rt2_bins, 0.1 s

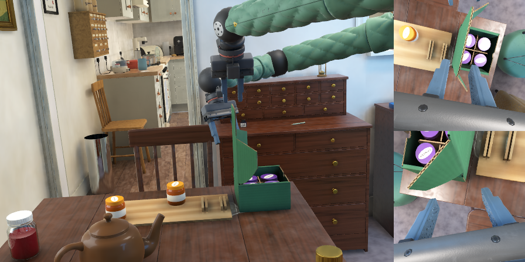R 779 13 170, -21 42 -88, 91 42 -1, 64. L 761 184 332, 1 -34 -94, -100 -4 0, 30. Base. Camera 803 1382 519, 5 -97 -23, -100 -4 -7

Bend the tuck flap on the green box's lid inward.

0 128 128 128 128 128 128 107 127 126 125 128 128 128 186 128 128 128
